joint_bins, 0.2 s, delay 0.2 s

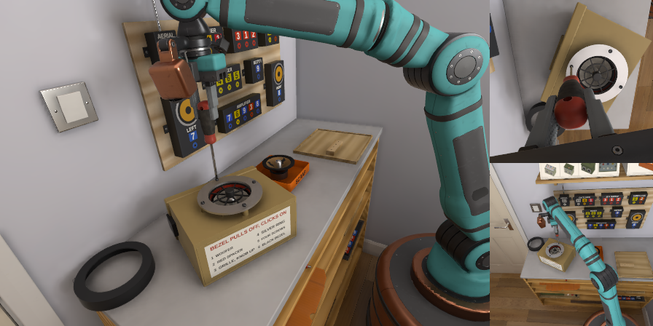R joints -28 17 59 0 103 -64, 717 356 1140, 0 0 -100, -100 -5 0, 30. Camera 377 824 1301, 43 -78 -46, -90 -43 -10

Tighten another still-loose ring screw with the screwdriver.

128 128 128 128 128 211 49
